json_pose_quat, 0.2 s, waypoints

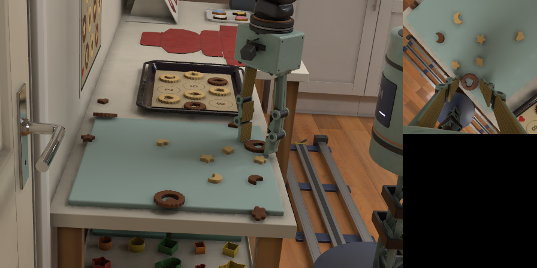R 497 303 839, 0 0 -100, 66 -75 0, 67. Camera 685 1638 1399, -4 -92 -39, -100 2 7
{"arm": {"position": [0.497, 0.303, 0.839], "rotation": [0.002, 0.935, 0.355, 0.001], "gripper": 0.067}}

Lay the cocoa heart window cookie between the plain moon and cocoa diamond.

{"arm": {"position": [0.497, 0.303, 0.846], "rotation": [0.001, 0.933, 0.360, 0.001], "gripper": 0.052}}
